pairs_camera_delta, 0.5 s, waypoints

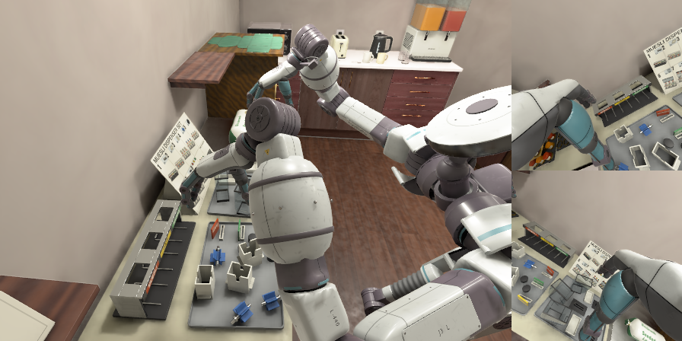R 57 -216 1028, -1 80 60, -100 -3 2, 119, tips 21 -14 152, 30 130 154, 6 130 155. L -85 70 703, -1 80 59, 100 3 -2, 119, tips 22 14 152, 30 -130 154, 6 -130 154. Base. Camera 867, 1 -81 -59

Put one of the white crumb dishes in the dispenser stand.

R: position x=+0 y=+0 z=+1 rotation rx=-0.1 ry=+0.0 rz=+0.0 | L: position x=+0 y=-1 z=+1 rotation rx=-0.1 ry=+0.0 rz=+0.0 | base forward=+17 left=-74 turn_left=-0.7
